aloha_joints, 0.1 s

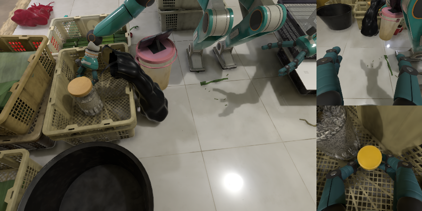R joints 24 25 69 48 77 -39 19, 224 -735 111, 53 -38 -76, -57 -82 1, 34, tips 0 -26 145, 12 25 146, -12 26 146. L joints 29 54 -20 121 92 -47 15, 355 90 314, 0 -87 -50, -100 2 -3, 126, tips 0 75 145, 12 -74 147, -12 -74 147. Torso joints 43. Camera 825 -425 800, -53 5 -85, 11 99 -1
[0.502, 0.945, -0.341, 2.115, 1.598, -0.827, 0.254, 1.00, 0.000, 0.075, 0.145, 0.012, -0.074, 0.147, -0.012, -0.074, 0.147, 0.424, 0.443, 1.205, 0.834, 1.344, -0.675, 0.332, 0.27, 0.000, -0.026, 0.145, 0.012, 0.025, 0.146, -0.012, 0.026, 0.146, 0.043]

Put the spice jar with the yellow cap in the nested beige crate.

[0.502, 0.945, -0.342, 2.116, 1.597, -0.827, 0.256, 1.00, 0.000, 0.075, 0.145, 0.012, -0.074, 0.147, -0.012, -0.074, 0.147, 0.426, 0.443, 1.205, 0.826, 1.345, -0.675, 0.328, 0.17, 0.000, -0.027, 0.145, 0.012, 0.025, 0.146, -0.012, 0.026, 0.146, 0.043]
